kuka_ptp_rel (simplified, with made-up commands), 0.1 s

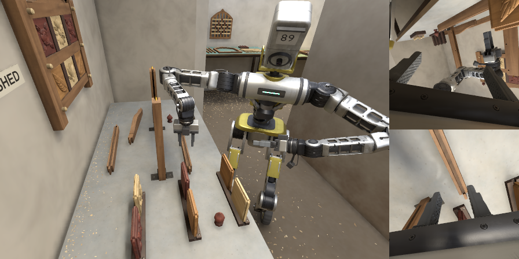R joints 116 84 -122 128 89 -85 26, 309 -335 138, -4 0 -100, -29 96 1, 46. L joints 69 57 -102 132 146 -23 -118, 235 -6 173, -23 -94 -25, 84 -32 44, 110. Torso joints 317. Base. Camera 1040 -75 695, -81 -25 -53, -31 95 3

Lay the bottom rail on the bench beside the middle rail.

R: PTP_REL {A1 -0.48, A2 3.81, A3 1.05, A4 -1.24, A5 -2.12, A6 -2.17, A7 -4.98}
